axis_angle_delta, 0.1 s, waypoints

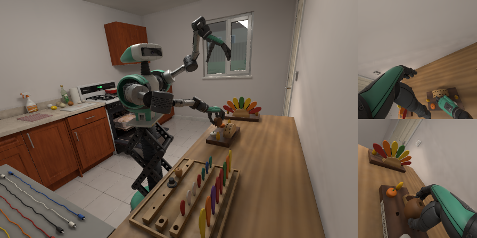R 490 1 1007, 30 17 -94, 82 47 34, 49, tips 15 12 124, 24 76 125, 6 77 125, -10 42 56, -22 42 51. L 491 -40 1393, 0 0 -100, -100 0 0, 96, tips 15 12 123, 21 -106 124, 4 -106 125, -13 -107 122, -28 -104 102. Base. Camera 512 -1071 1402, -25 91 -33, 97 23 -8

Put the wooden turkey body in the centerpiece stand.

right position: 1.0 2.2 -3.3; rotation: 0.12 -0.21 -0.97 0.4; gripper: 3.6; thumb: 0.1 1.8 -0.2; index: -0.1 -0.8 -0.1; middle: 0.0 -0.9 -0.2; ring: 0.0 0.0 0.0; little: 0.0 0.0 0.0
left position: -0.1 -0.1 0.0; rotation: 0.77 -0.48 0.42 0.2
base: 0.1 0.0 0.0
